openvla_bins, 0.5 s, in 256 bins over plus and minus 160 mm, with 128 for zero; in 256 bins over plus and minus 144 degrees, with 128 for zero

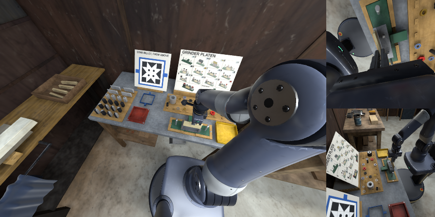R 182 82 647, 0 59 81, 23 -79 57, 5. Base. Camera 703, 0 -59 -81

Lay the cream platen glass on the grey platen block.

128 131 135 128 128 128 0 128 128 128
